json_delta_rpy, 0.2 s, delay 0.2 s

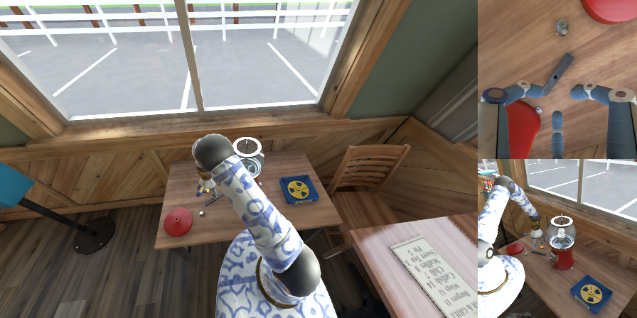R 487 242 90, -1 0 -100, 85 53 -1, 44, tips 0 -32 135, 26 15 132, -25 14 133. Base. Head -7 49. Camera 18 142 883, 66 -8 -75, -12 -99 0

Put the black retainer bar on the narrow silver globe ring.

{"arm": {"position": {"x": -0.4, "y": 0.2, "z": -12.5}, "rotation": {"roll": 0.0, "pitch": 0.1, "yaw": -0.5}, "grip": 0.32, "thumb": {"thumb_x": 0.0, "thumb_y": -1.0, "thumb_z": -0.8}}}
